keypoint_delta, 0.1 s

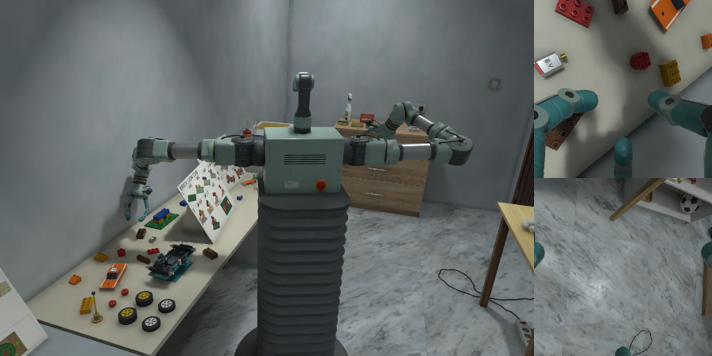R 495 506 1686, -32 81 50, 65 -19 73, 142, tips 0 -82 147, 71 41 147, -71 41 147. L -578 782 1484, -10 83 -55, -17 -56 -81, 52, tips 0 34 147, 29 -17 146, -29 -17 146. Base. Camera 901, 1 37 93, 100 -2 0

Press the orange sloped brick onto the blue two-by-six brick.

R500501502500499499500500499 L500500501501503504500498497t500500500i500499500m500500500 B451519537
